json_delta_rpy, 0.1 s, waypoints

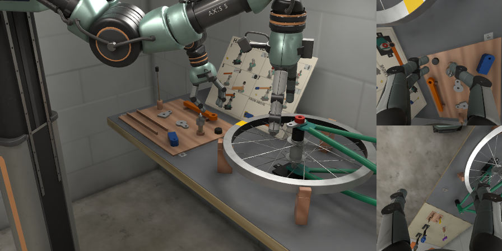R 619 -136 1159, 0 0 -100, 0 100 0, 126, tips 0 -75 146, 12 74 147, -12 74 147. L 350 356 935, 24 6 -97, -79 -57 -23, 40, tips 0 29 146, 12 -28 147, -12 -28 147. Base. Camera 681 -831 1461, -29 85 -44, 95 32 -2

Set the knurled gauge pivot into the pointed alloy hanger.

{"left": {"position": {"x": -32.9, "y": 21.2, "z": -26.8}, "rotation": {"roll": -3.3, "pitch": 11.4, "yaw": 10.8}, "grip": 0.31, "thumb": {"thumb_x": 0.0, "thumb_y": 0.1, "thumb_z": 0.3}, "index": {"index_x": 0.0, "index_y": 0.1, "index_z": 0.3}, "middle": {"middle_x": 0.0, "middle_y": 0.2, "middle_z": 0.3}}, "base": {"forward": 0.4, "left": 0.1, "turn_left": 0.0}}
